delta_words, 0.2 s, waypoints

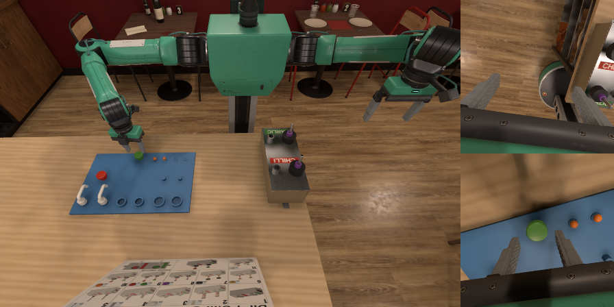R -398 686 563, 0 100 0, 100 0 -9, 53. L 466 440 483, 0 100 0, -100 0 0, 110. Base. Camera 758, -1 79 62, 100 1 0

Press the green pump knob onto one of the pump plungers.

R down 8 tipright 1 L right 1 tipaway 0 B500500500
